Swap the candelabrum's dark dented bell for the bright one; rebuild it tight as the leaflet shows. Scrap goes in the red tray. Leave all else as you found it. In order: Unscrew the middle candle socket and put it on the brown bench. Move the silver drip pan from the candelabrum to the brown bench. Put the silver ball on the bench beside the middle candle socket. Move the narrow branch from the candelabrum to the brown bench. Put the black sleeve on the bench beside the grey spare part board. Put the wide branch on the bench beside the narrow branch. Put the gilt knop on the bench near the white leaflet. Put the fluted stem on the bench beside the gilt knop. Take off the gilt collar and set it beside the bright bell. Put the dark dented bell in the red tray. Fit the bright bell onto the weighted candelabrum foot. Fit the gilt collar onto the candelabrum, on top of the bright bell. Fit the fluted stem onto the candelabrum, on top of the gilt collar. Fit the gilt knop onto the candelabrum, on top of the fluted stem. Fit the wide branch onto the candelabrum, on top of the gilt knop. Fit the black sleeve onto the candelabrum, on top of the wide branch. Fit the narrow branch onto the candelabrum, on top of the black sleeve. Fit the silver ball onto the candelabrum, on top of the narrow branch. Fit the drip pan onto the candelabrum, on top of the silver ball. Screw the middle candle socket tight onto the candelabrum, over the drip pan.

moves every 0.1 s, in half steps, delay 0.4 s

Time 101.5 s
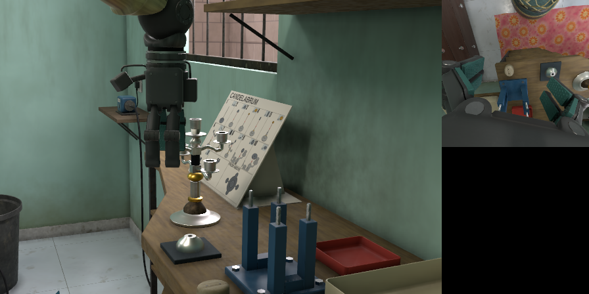C511 R478546468500600500501500600112e402448384

hold
R500494500
R500482500e500482500
R500464500e500464500
R499452503e500454500
R499446503e496454501
R500450500e496456501
R500458500e500460500
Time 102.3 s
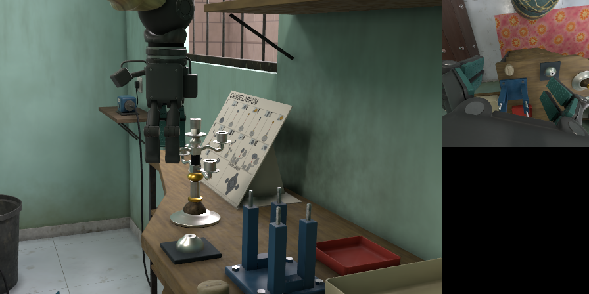C511 R478543468500600501501499600112e401447384

R500462500e502460499
R500464500e502458499
R500474500e504464500
hold
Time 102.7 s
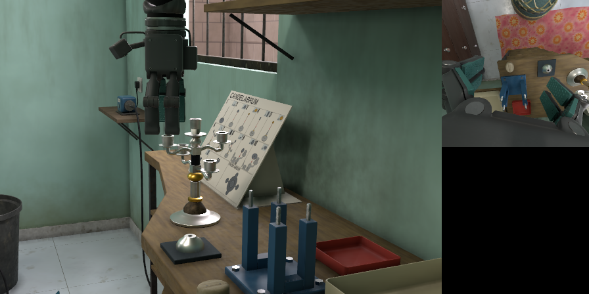C511 R478532468500600501501499600112e401437384

hold
hold
hold
hold
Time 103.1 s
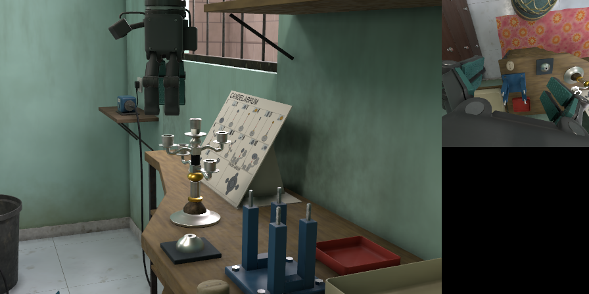C511 R478526468500600500501500600112e401428384

B500500502
B500500511
B500500526
R500500504 B500500541
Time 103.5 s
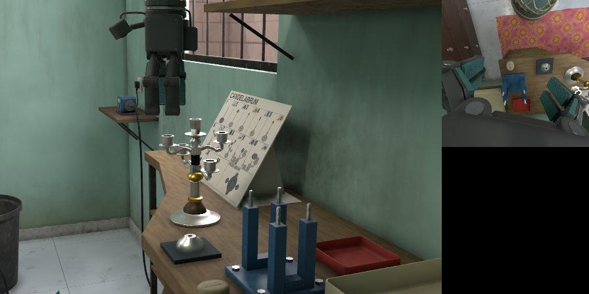C511 R478526468500600500501500600112e402428384

R500500506 B500500554
R500500506 B500500563
B500500570
B500500570
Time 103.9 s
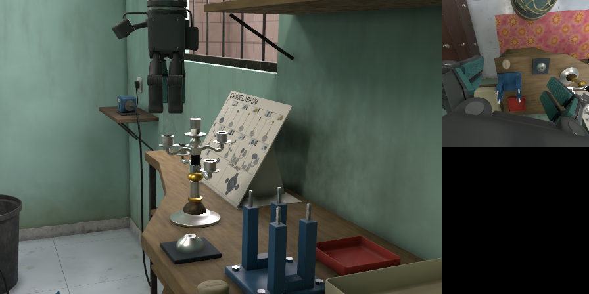C511 R479526479500600501494499600112e408428390

B500500568
B500500561
B500500550
R499498498 B500500535
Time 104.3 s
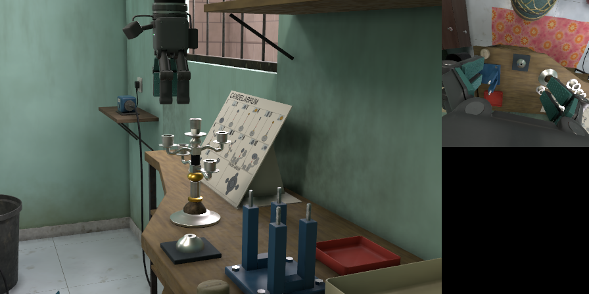C511 R475526511500600500474500597112e423428410

B500500520
R500498496
R500500496
hold
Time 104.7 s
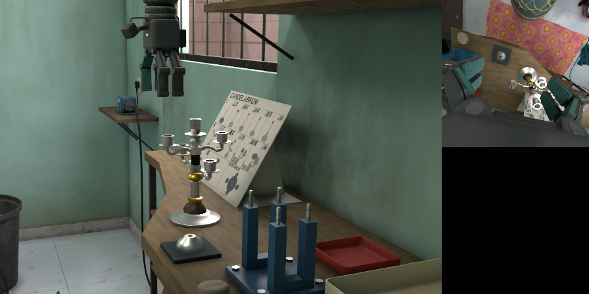C511 R469526532500600500461500592112e431428423

hold
hold
R501484502500504500500
R503468507500510500495
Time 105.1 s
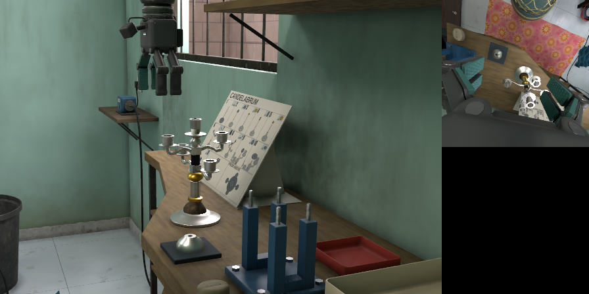C511 R468526535500600500459500591112e433428427

R511452524499520498500
R520448542497528499480
R530460557498532501500e493494560
R533480560500534500476e501502566
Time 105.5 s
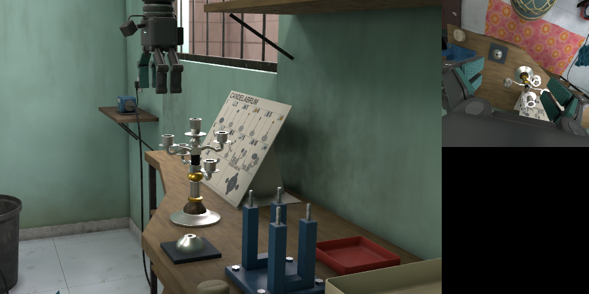C511 R468523535500600501462499592110e431427427

R535498559502536499500
R531506559502534499481
R526514558500534500500
R527522554499534498500
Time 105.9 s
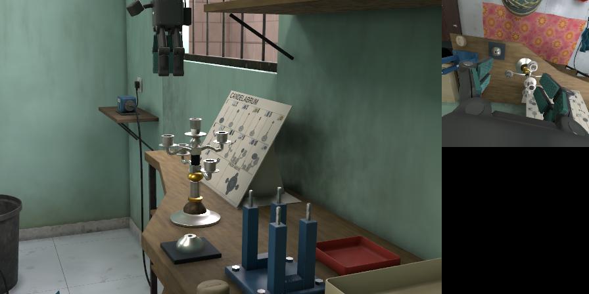C511 R473515544500600500481500598087e428425435

R530530551499536498500
R527538550502534499500e509520563
R526554546502534499500e514524559
R521564539501532497500e512524555
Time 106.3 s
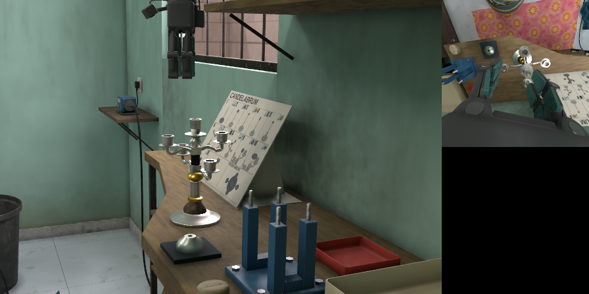C511 R479517557499600500507501600060e428426451

R514556525501522497500e507518540
R504540509502512499500e504510522
R500520500502506499500e502502506
hold
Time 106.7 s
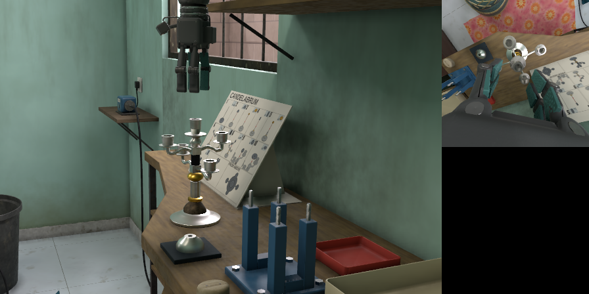C511 R485526567499600500532501595060e430430465

hold
hold
R497512497500500500496
R496528495500500500489
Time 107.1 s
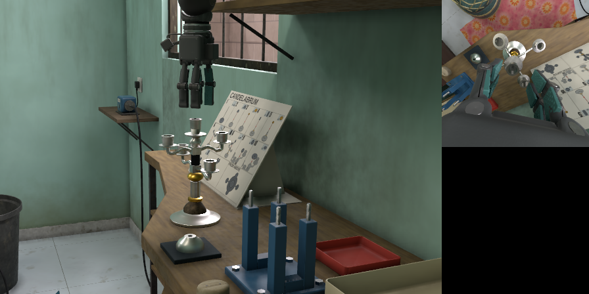C511 R486534570500600500541500591060e431433471

R495546493
R496556495500500500496
R497550497
R500538500500504500494e510512509
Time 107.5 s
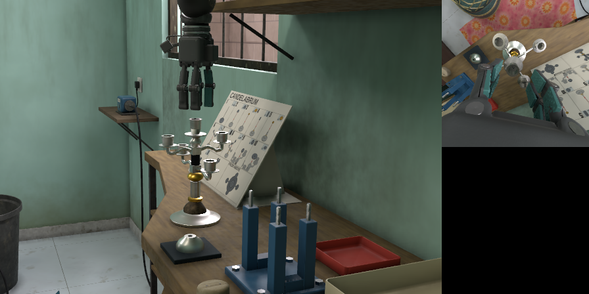C511 R486535569500600500541500591052e431433471

R500518500500532500500e491500516
R500506500500560500500e468488529
R498496501499574498500
R498498501499576498500e455486538
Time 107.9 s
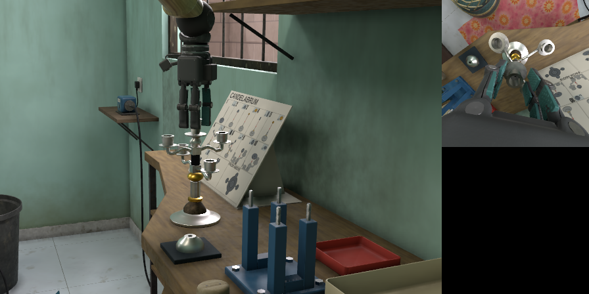C511 R485546568500600500541500591041e432435473

R500500500500578500500
R501500497500572500500
R498498501500544500500
hold
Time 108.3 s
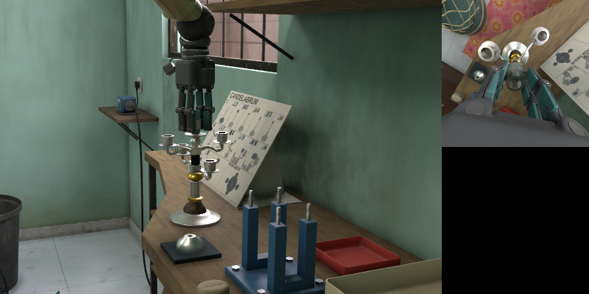C511 R485547568500600500576500565038e427434479

hold
R501502497500500500482
R500500500
hold
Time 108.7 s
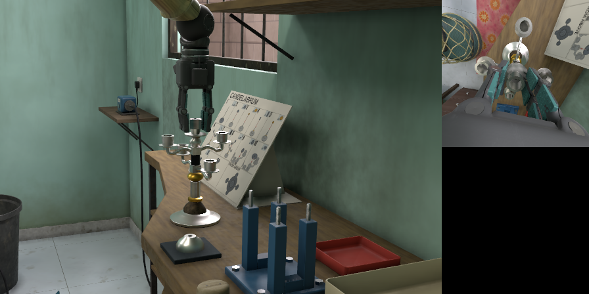C511 R485547569500600500596500529038e419432486

hold
R498498501500492500500
R498498501500452500492e530504472
R498498501500410500500
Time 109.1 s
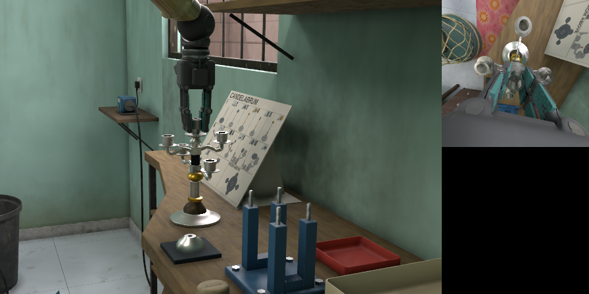C511 R485548568500600500596500528026e419432486

R498498501500392500500e565518441
R499498503500388500500
R499498503501388502500
R499498503501386502500e569532444
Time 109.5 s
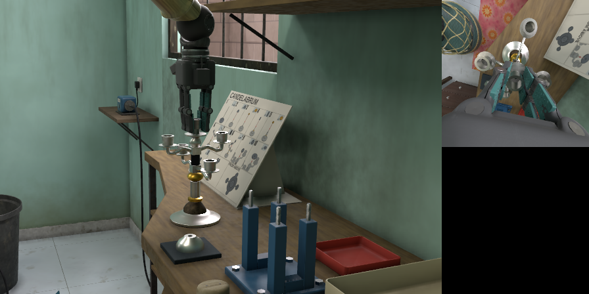C511 R485548568500600500587500550026e421432484

R499498503501386502500
R499498503501388502500e561540453
R499498503501388502500
R499498503500388500500e557546459
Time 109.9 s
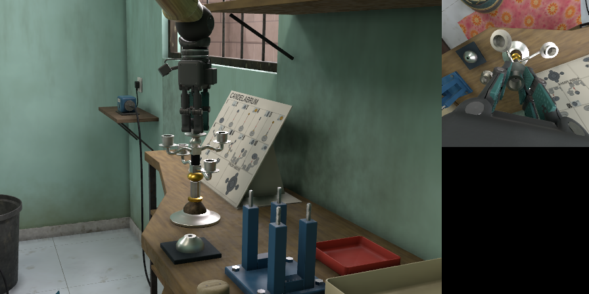C511 R485548568501600500522500598026e434436473

R499498503500388500500
R499498503501386502500e552548468
R498498505501386502500
R498498505501388502500e548550473
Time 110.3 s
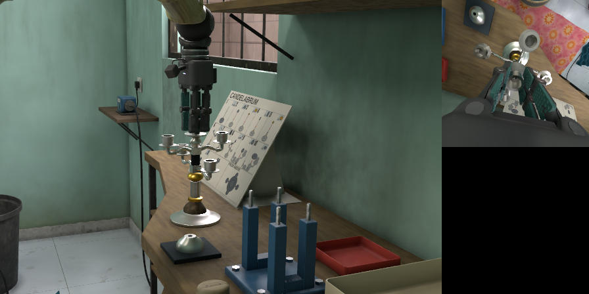C511 R485548568500600500443500582025e447444463

R499498503501390502500
R499498503501386502504e541552478
R497498503498388501500
R499498503498386501500e534548487
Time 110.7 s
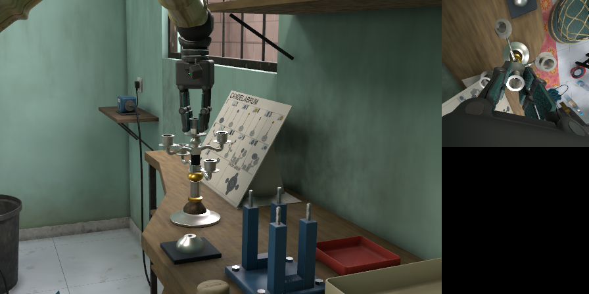C511 R485547568501600500400501503025e460456455

R497498503500386500500
R497498503501386502500e530548489
R497498503498388501500
R498498505498392501500e523544493
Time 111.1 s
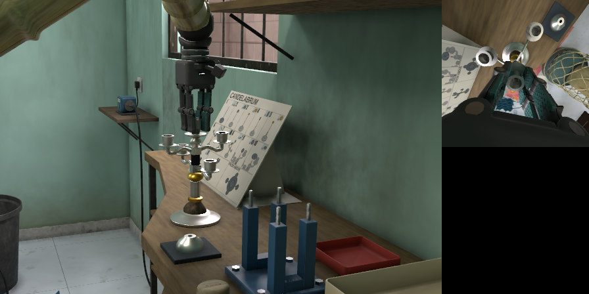C511 R485547568500600500431500428025e468466451

R498498505500392500500
R499498503501392502500e519538495
R499498503501394502500e519538495
R499498503500394500500
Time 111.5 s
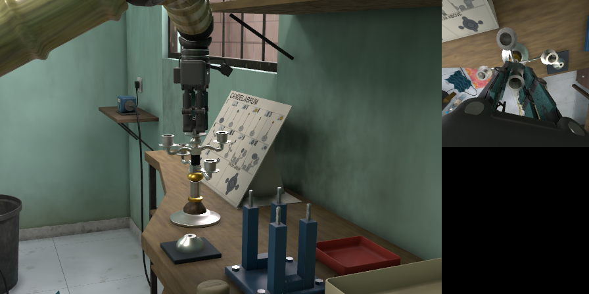C511 R485547568500600500496500400025e472473449

R497498503500424500500e511524500
R497498503500468500500
hold
hold
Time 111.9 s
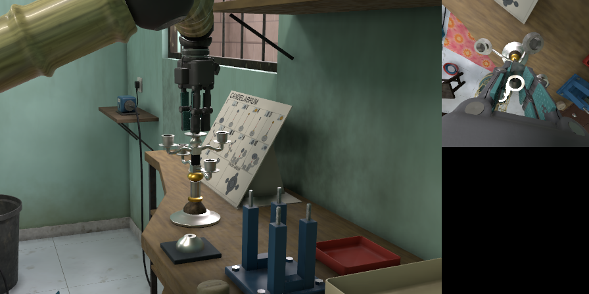C511 R485547568500600500568500427025e476481448

R498500501
hold
hold
hold
R499498503500544500512
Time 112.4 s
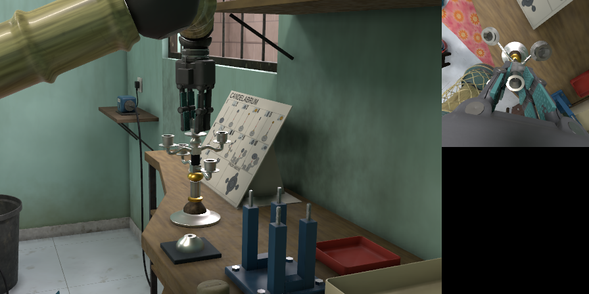C511 R485547568500600501584500445025e478484447

R498498505500588500500e486472509
R497498503500604500500
R498500501500606500500e483466506
R500500500500606500500
R500498500500608500500e481466507
R500498500500608500500
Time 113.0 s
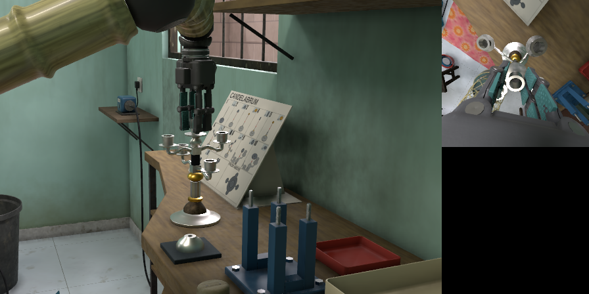C511 R485547568500600500562500422038e476481448

R500500500500610500500e476460509
R500498500502612499500
R500498500502612499500e472458511
R500498500500612500500
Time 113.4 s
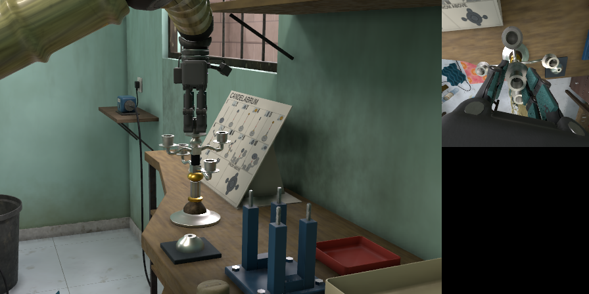C511 R485547568500600500479500402038e471471450

R500500500500610500500e468458518
R500498500499610498500
R497498499500612500500e464456522
R498498501500612500500
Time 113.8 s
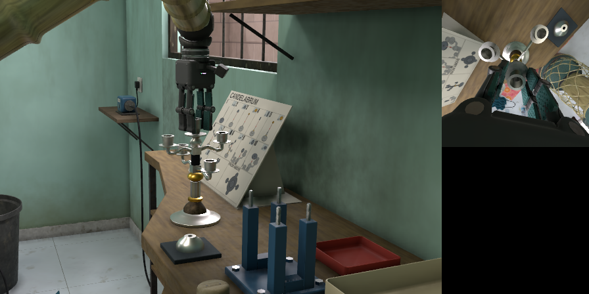C511 R485547568500600500413500450038e465462453

R500500500500610500500e457456527
R500500500499610498500
R498498501499612498500e450458532
R498496501502612499500
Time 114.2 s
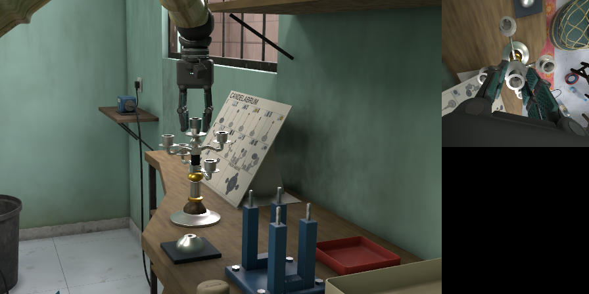C511 R485547568500600500402500521038e459455456

R502498499502612499500
R499500498500610500500e443464543
R498500501500612500500
R500500500500612500500e440470550
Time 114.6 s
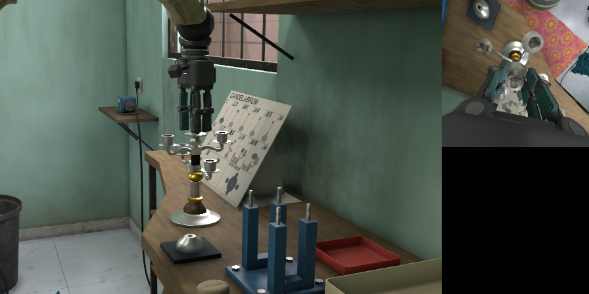C511 R485547568500600500449500586038e449445463

R500498500500612500500
R498498501499612498500e437478554
R498498501499608498483
R500500500500544500500
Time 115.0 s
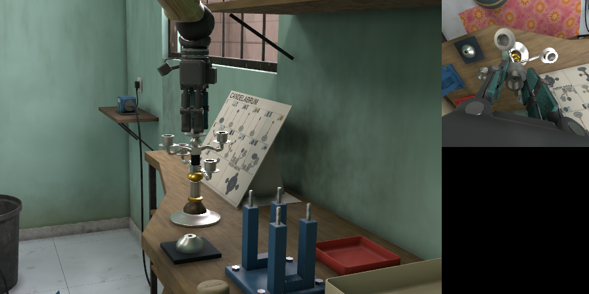C511 R485547568500600500539500592038e433436474

R500500500500456500500
R501500497500402500500e558516448
R499500498500386500500
R500500500500384500500e570528442
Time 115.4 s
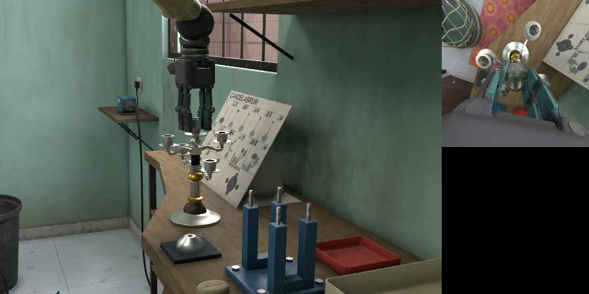C511 R485547569500600500592500538030e422432483

R501500502498386501492
R501500502499386503500e566538449
R501500502501388502500
R501500502501386502500e562544455
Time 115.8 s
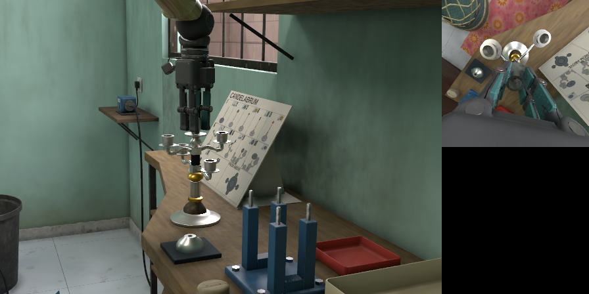C511 R485547568500600500557500582026e431435476

R500500504501386502500
R500500504501388502500e556548462
R500500504500388500500
R500500504501386502500e550550468
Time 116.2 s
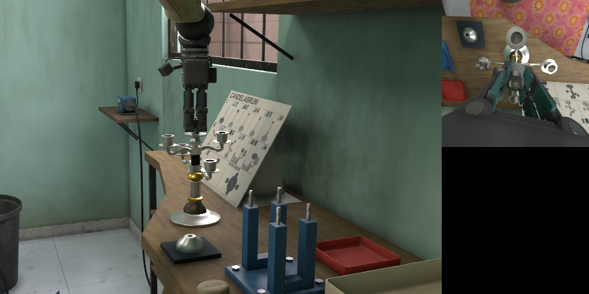C511 R485547568500600499477501597026e444442465

R500500504501388502500
R500500504500388500500e544550475
R498500505500386500500
R499500503500386500500e536550482
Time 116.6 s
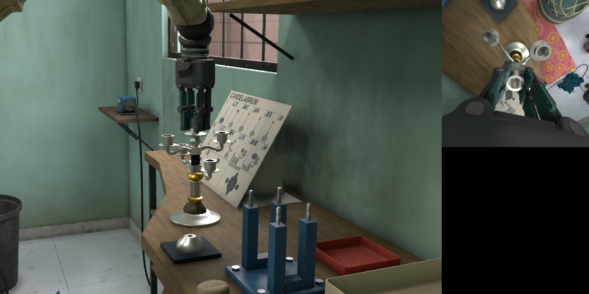C511 R485547568500600500412501548026e455451458

R497500503500386500500
R497500503498386501500e532548488
R498500505498386501500
R497500503499390503500e527544492
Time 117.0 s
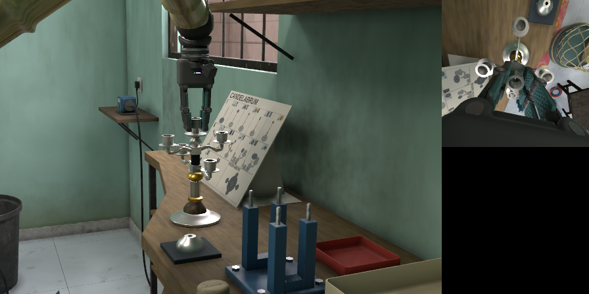C511 R485547568500600500405500468026e464461453

R497500503501392502500
R497500503500392500500e521540494
R497500503500390500500
R497500503500392500500e518538496
